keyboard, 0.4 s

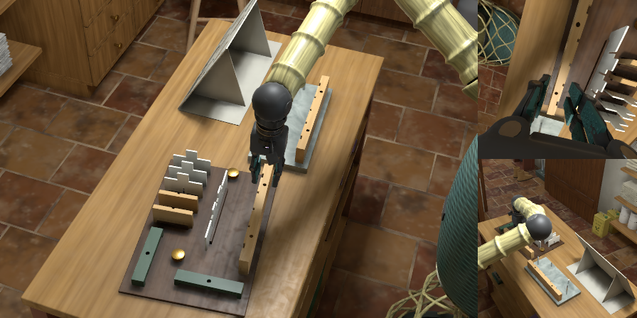R 92 1267 1188, 0 100 1, -97 0 22, 37. Camera 1415, 1 72 70, 100 -2 0

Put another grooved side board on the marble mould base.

> a17 f42 s37
